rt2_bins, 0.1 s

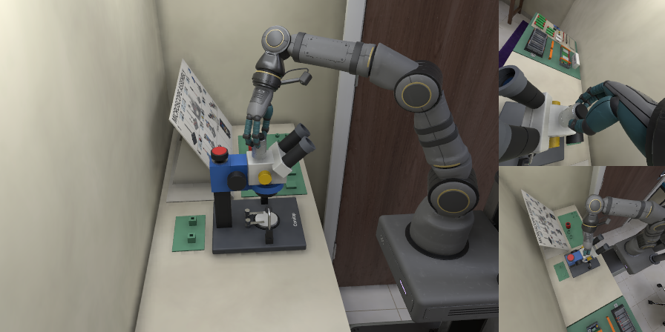R 495 -83 1087, 0 2 -100, 57 82 1, 27, tips 12 21 104, 20 60 105, 5 60 105. Base. Camera 559 763 1597, -4 -82 -57, -100 6 -2

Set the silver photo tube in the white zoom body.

0 128 128 127 128 128 128 216 128 128 128 128 128 128 128 128 128 128 128 128
